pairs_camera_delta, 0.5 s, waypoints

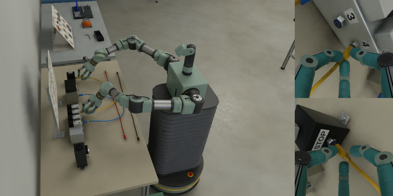R -522 -171 2145, -67 65 35, 69 37 62, 24, tips 0 -20 147, 17 10 147, -17 10 146. L -422 88 1870, -67 64 37, -70 -39 -60, 12, tips 0 20 146, 9 -5 144, -10 -4 144. Base. Camera 1400, 6 -74 -67

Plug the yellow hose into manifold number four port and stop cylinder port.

R: position x=+0 y=+0 z=+0 rotation rx=-0.1 ry=+0.0 rz=+0.0 grip=-24 index index_x=-21 index_y=-11 index_z=-9 middle middle_x=+22 middle_y=-12 middle_z=-9 | L: position x=+0 y=+0 z=+0 grip=-12 index index_x=-9 index_y=+1 index_z=-4 middle middle_x=+9 middle_y=-1 middle_z=-3 | base forward=+0 left=+0 turn_left=+0.0
